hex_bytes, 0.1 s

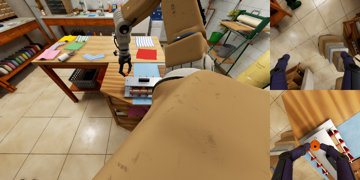R -60 409 490, 0 100 0, 63 0 78, 21, tips 0 -19 146, 0 19 146. L -440 225 -211, 0 100 0, 50 0 87, 126, tips 0 75 146, 0 -74 147. Base. Head -60 50. Camera 565, 0 77 64, 100 0 0

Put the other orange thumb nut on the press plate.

802801838800800800F39800800800800800800800800800800800800000800800800800800800800800800800800
